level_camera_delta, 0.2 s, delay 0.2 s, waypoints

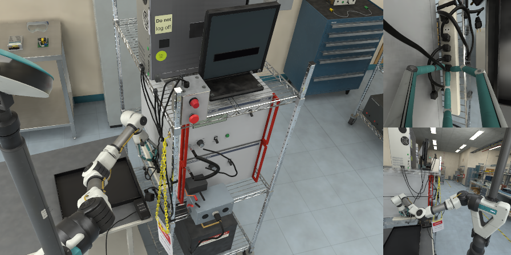R -121 1529 1411, 40 91 -9, -89 41 21, 14, tips 0 -13 198, 5 13 198, -10 8 198. Base. Camera 1608, 4 67 74, 100 -6 0

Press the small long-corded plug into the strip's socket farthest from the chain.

R504496504499497501486t500519493i482480490m522485490 B500500500
